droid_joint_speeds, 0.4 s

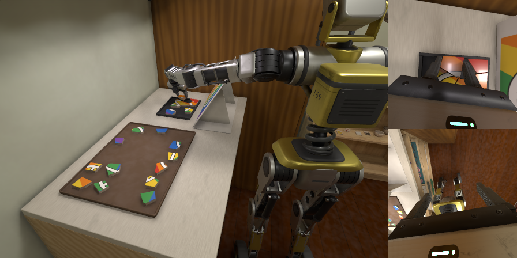R joints 110 34 -66 110 -59 115 -93, 321 -118 1258, 0 0 -100, 0 -100 0, 110. L joints 53 59 -53 40 -78 58 -56, 540 563 908, 49 -20 -85, -37 -93 0, 50. Torso joints 483. Base. Camera -667 423 1441, 84 5 -54, 5 -100 0

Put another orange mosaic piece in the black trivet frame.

[0.00, 0.00, 0.00, 0.00, 0.00, 0.00, 0.00, 0.00, -0.02, 0.00, 0.00, 0.00, 0.01, -0.01, -0.01, 0.62, 0.000, 0.000, 0.000, 0.000]
